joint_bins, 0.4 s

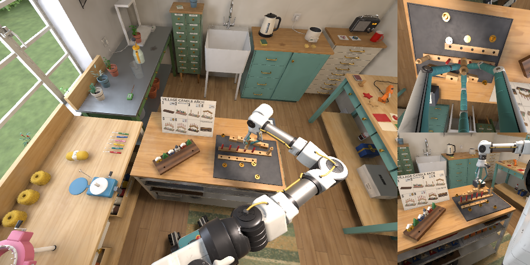R joints 50 89 -55 109 88 -85 -17, 431 -560 222, 0 -1 -100, 81 59 -1, 19, tips 0 -16 199, 14 8 199, -14 8 199. Torso joints 477. Base. Camera 52 -29 1174, 51 -23 -83, -40 -91 0

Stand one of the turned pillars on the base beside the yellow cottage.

158 100 107 152 120 111 177 7 128 128 128 128 128 128 128 128 128 129 128 128 128
